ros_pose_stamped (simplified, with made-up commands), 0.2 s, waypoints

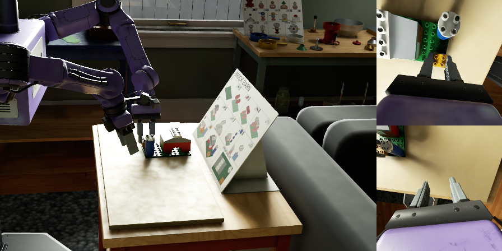R 426 -224 144, 31 14 -94, 41 -91 0, 50. L 481 21 45, 5 -30 -95, -98 -17 0, 30. Base. Camera 444 -1608 837, 10 91 -41, 99 -8 7
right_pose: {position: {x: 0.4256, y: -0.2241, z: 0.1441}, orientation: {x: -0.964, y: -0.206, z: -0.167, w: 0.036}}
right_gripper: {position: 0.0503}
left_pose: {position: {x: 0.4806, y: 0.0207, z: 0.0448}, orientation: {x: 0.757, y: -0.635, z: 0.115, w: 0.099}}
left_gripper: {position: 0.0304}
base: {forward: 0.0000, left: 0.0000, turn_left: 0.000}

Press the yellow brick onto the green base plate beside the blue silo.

right_pose: {position: {x: 0.4261, y: -0.2239, z: 0.1439}, orientation: {x: -0.964, y: -0.206, z: -0.167, w: 0.036}}
left_pose: {position: {x: 0.4807, y: 0.0206, z: 0.0338}, orientation: {x: 0.758, y: -0.635, z: 0.113, w: 0.098}}
left_gripper: {position: 0.0177}
